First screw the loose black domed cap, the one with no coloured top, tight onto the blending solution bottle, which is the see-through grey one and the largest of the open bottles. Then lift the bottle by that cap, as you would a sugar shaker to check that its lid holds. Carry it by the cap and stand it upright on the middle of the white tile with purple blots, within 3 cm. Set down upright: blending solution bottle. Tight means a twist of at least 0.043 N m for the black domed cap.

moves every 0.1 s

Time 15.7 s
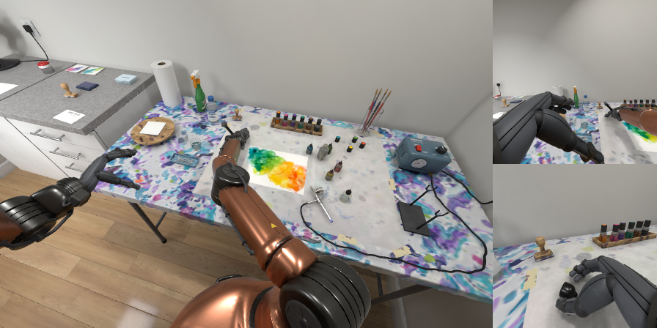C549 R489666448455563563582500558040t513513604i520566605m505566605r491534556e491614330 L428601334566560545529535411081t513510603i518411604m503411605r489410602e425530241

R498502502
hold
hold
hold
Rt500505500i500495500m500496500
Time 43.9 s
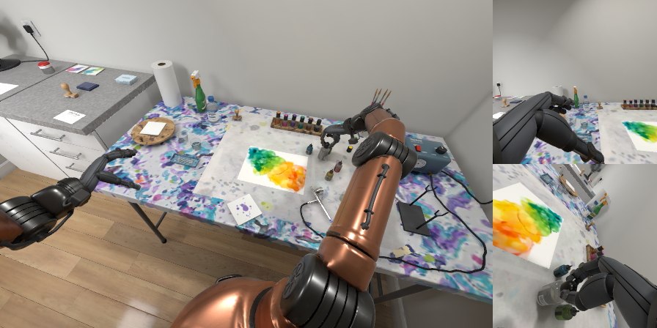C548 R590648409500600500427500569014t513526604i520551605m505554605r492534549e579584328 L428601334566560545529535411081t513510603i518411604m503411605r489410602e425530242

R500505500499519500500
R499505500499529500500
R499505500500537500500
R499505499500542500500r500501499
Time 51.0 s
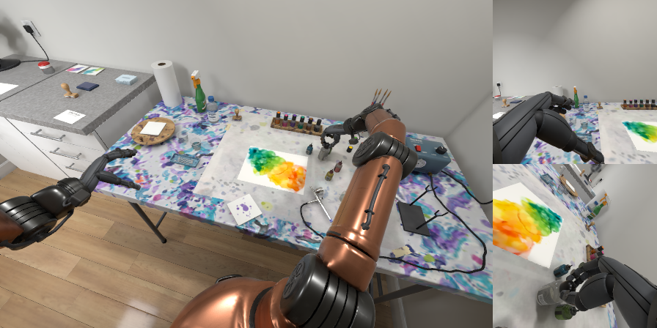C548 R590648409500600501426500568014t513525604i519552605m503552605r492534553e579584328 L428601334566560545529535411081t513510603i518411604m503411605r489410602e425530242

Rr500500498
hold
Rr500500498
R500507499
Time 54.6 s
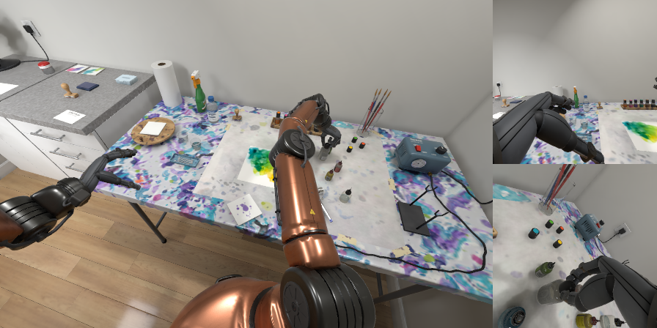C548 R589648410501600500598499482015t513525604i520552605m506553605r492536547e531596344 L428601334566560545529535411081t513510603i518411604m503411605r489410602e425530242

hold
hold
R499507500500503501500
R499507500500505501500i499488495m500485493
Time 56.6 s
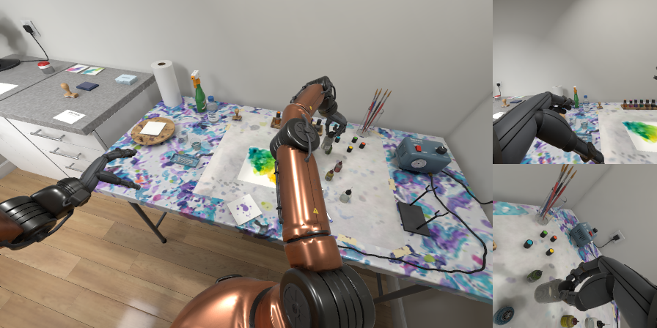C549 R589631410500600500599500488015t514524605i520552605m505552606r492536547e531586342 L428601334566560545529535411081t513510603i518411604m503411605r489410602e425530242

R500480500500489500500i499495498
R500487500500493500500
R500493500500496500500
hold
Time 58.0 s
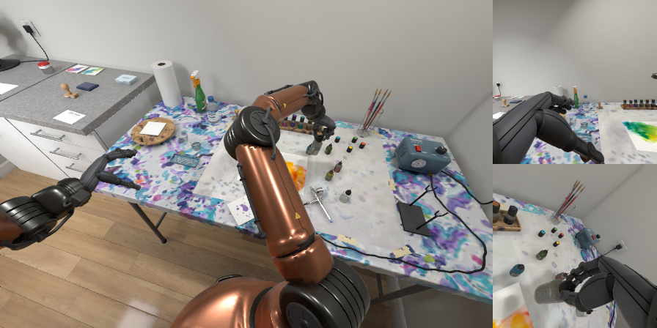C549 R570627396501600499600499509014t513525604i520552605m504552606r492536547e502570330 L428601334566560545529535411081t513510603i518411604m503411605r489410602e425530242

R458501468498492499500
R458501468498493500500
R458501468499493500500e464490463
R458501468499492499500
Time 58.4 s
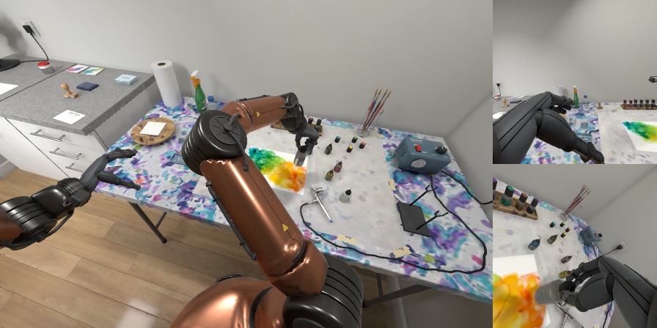C549 R552628383502600498598499521014t513525604i520552605m504552606r492536547e485563315 L428601334566560545529535411081t513510603i518411604m503411605r489410602e425530242

R458501469498492499500
R458500469498492500500
R458501469499493500500
R458501469499493499500
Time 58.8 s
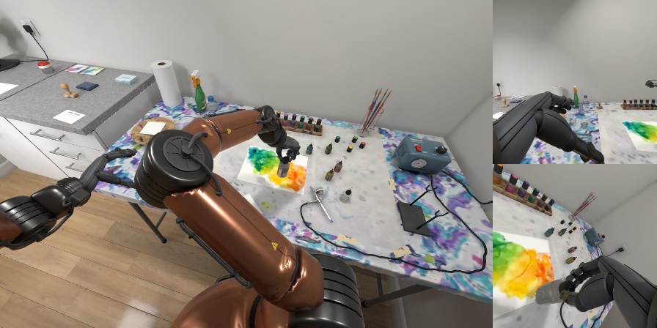C549 R533628369503600497595498532014t513525604i520552605m504552606r492536547e473560297 L428601334566560545529535411081t513510603i518411604m503411605r489410602e425530242

R458501469498492499500
R459501469498492500500
R459502469499492500500
R459508469499493500500
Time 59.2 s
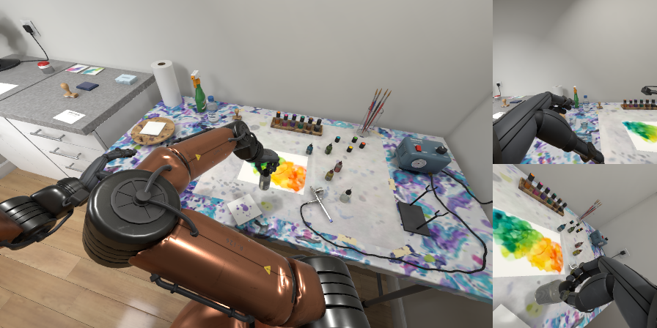C549 R515629356504600496590498544014t513525604i520552605m504552606r492536547e465560277 L428601334566560545529535411081t513510603i518411604m503411605r489410602e425530242

R462514471499493500500e488512461
R470520477499495500500e490515473
R478524484499497500500
R486524490
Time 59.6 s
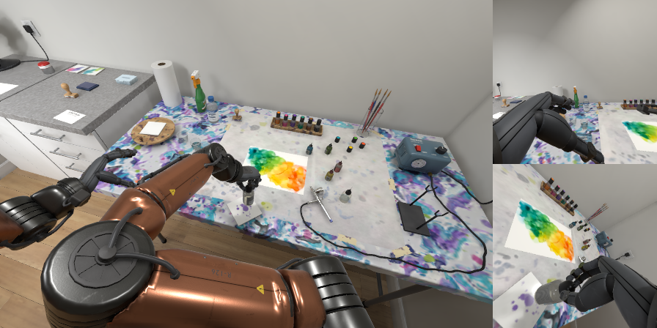C549 R502638346505600495586498550014t513525604i520552605m504552606r492536547e461566264 L428601334566560545529535411081t513510603i518411604m503411605r489410602e425530242

R492519494
R496510497
R499503499500500500500
hold
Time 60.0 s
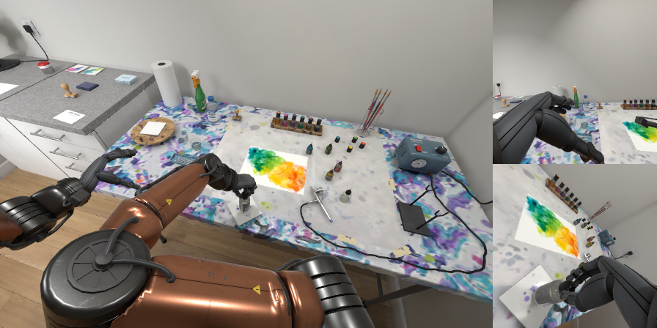C549 R499643344505600495586498551014t513525604i520552605m504552606r492536547e460568263 L428601334566560545529535411081t513510603i518411604m503411605r489410602e425530242

hold
Rt499516495i499492497m501491496
R499501501
R497503502
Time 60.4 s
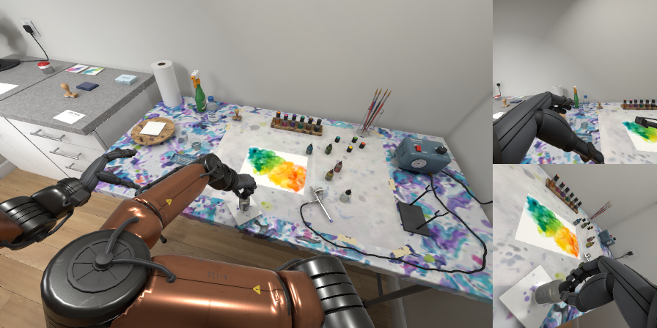C549 R499643344505600495586498551014t512525604i520552605m505552606r492536547e460568263 L428601334566560545529535411081t513510603i518411604m503411605r489410602e425530242

R496504502
R497504502
R498504501
R499504501t503516495i499494498
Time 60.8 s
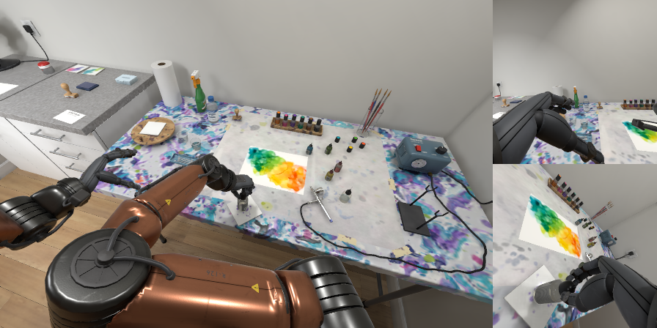C549 R498645345505600495586498551014t511524604i520551605m505552606r492536547e459570264 L428601334566560545529535411081t513510603i518411604m503411605r489410602e425530242

R500505500
R500505500
R501505499
R501499500
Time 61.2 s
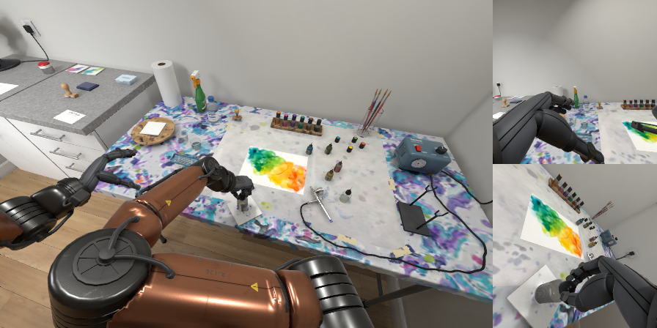C549 R498647345505600495586498551015t512524604i520551605m505552606r492536547e459571265 L428601334566560545529535411081t513510603i518411604m503411605r489410602e425530242

hold
R500500500
hold
hold
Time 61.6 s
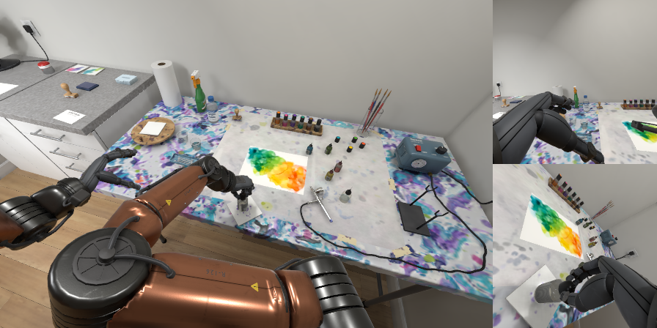C549 R498646345505600495586498551015t512524604i520551605m505552606r492536547e459570265 L428601334566560545529535411081t513510603i518411604m503411605r489410602e425530242

hold
Rt501509498i499497499m500495498
Rt500501500i500499500m500499500
Rt500498500i500502500m500502500
Rt500496500i500504500m500504500
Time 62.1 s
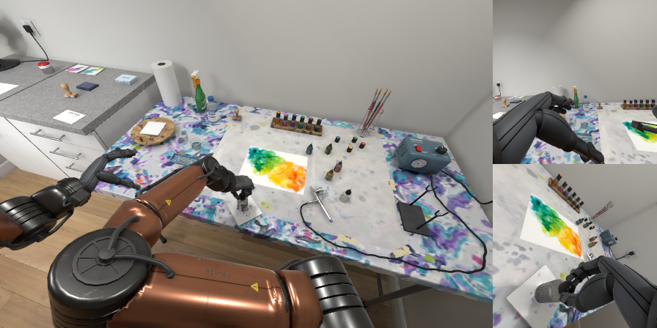C549 R498646345505600495586498551019t512522605i520553605m505553606r492536547e459570264 L428601334566560545529535411081t513510603i518411604m503411605r489410602e425530242

Rt500490499i500511500m500513499r500499502
Rt500486499i500515500m500517499r500499504
Rt500491500m500512499r500499504
Ri500506500m500505500r500499505
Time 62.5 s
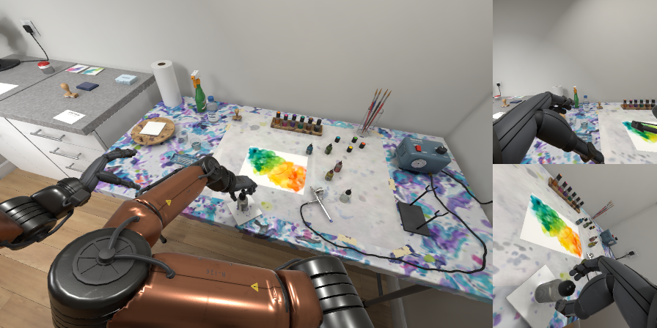C549 R498647345505600495586498551046t512510604i520568605m506569605r492535551e459570264 L428601334566560545529535411081t513510603i518411604m503411605r489410602e425530242

Rr500499504
Rt501500500r500499504
Rr500500502
R500499499
R500498499
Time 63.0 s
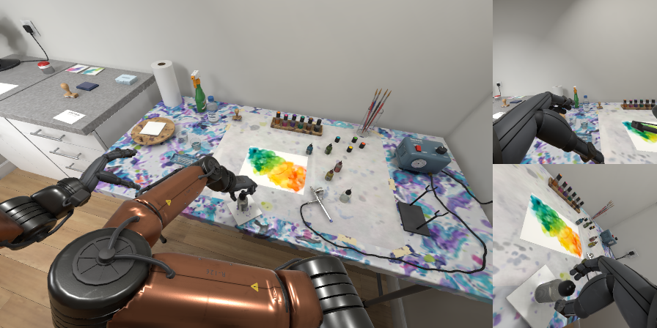C549 R498646345505600495586498551046t513510604i520568605m506569605r492534555e459570264 L428601334566560545529535411081t513510603i518411604m503411605r489410602e425530242

R501497500
R501495500
R500490500
R500480499501500500500
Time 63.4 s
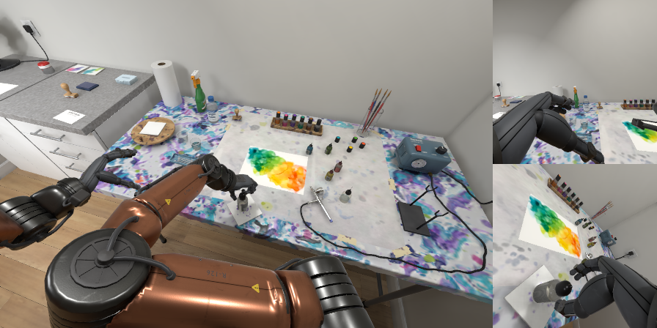C549 R498644345505600495586499551046t513510604i520568605m506569605r492534555e459569264 L428601334566560545529535411081t513510603i518411604m503411605r489410602e425530242

R501468498503500501500
R502461494505500503500
R504460490509500504500
R505466488510500504500
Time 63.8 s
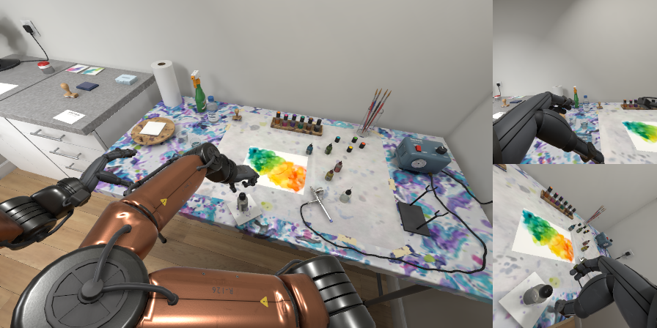C549 R498629343501600503586498550046t513510604i520568605m506569605r492534555e463562255 L428601334566560545529535411081t513510603i518411604m503411605r489410602e425530242

R505475490508500503500
R504485493504500502500
hold
hold
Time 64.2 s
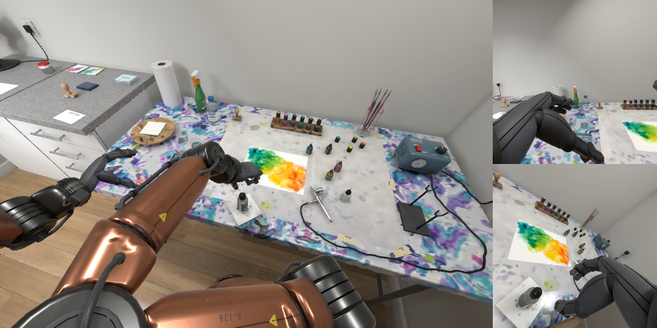C549 R500622340497599510586497550046t513510604i520568605m506569605r492534555e466559247 L428601334566560545529535411081t513510603i518411604m503411605r489410602e425530242

hold
hold
hold
hold
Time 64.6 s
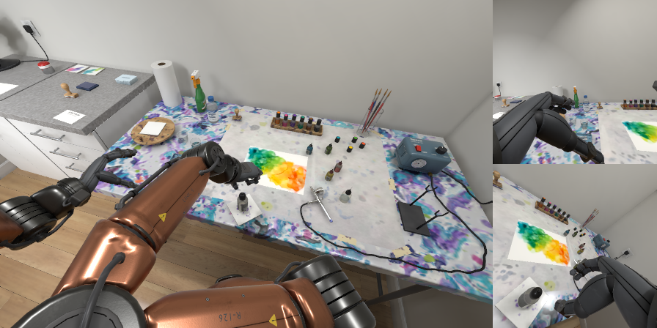C549 R500622340498599510586497550046t513510604i520568605m506569605r492534555e466559247 L428601334566560545529535411081t513510603i518411604m503411605r489410602e425530242

hold
hold
hold
hold
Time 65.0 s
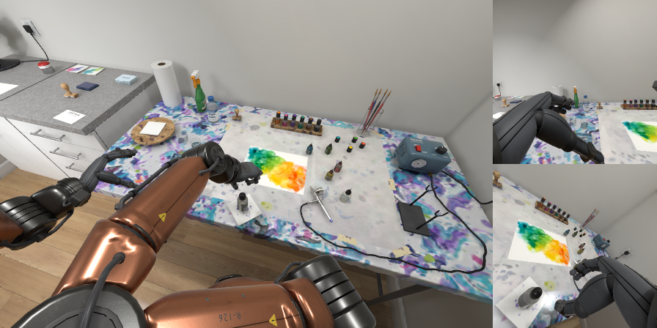C549 R500622340498599510586497550046t513510604i520568605m506569605r492534555e466559247 L428601334566560545529535411081t513510603i518411604m503411605r489410602e425530242

done
